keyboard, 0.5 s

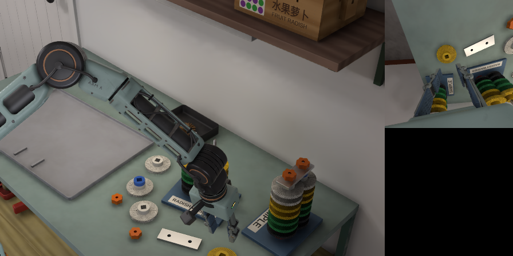R 77 996 926, 16 96 24, -85 1 53, 45. Base. Camera 1116, 0 59 80, 100 0 0

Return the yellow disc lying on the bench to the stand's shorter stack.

> f45 k1 j1
